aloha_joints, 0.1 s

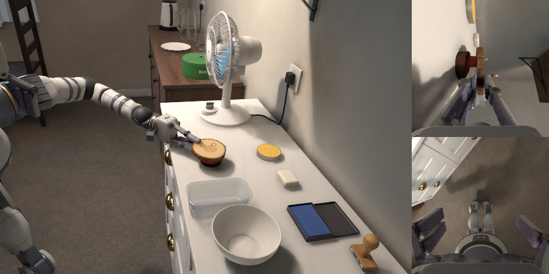R joints 164 6 86 69 -43 -108 69, 343 4 1091, 0 0 -100, 0 -100 0, 120. L joints 147 120 45 114 -132 3 111, 445 489 851, 100 -5 -7, 7 0 100, 12. Torso joints 370. Camera 889 -194 1371, -44 73 -52, 84 54 5
[2.570, 2.101, 0.786, 1.995, -2.301, 0.051, 1.932, 0.10, 2.857, 0.101, 1.503, 1.197, -0.747, -1.885, 1.204, 1.00, 0.370]

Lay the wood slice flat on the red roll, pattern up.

[2.568, 2.099, 0.789, 1.998, -2.300, 0.044, 1.933, 0.29, 2.857, 0.102, 1.503, 1.197, -0.747, -1.885, 1.204, 1.00, 0.370]
